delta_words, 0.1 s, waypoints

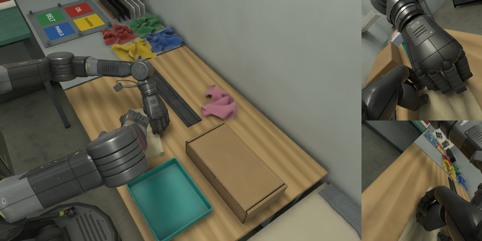R -186 827 641, 4 100 8, -41 -5 91, 13, tips 15 37 122, 21 64 124, 4 66 124, -13 63 122, -28 65 110. L -104 825 677, 2 100 -5, -42 5 91, 19, tips 15 -33 123, 21 -67 125, 4 -67 125, -13 -64 122, -27 -66 110. Base. Camera 841, 0 76 65, 100 0 0

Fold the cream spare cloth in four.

R down 3 tipaway 0 close 9t501504500i500496500m500497500r500497500l500497500 L down 6 tipaway 0 close 18t501489497i500508498m500505499r500503500l500503500 B499500500
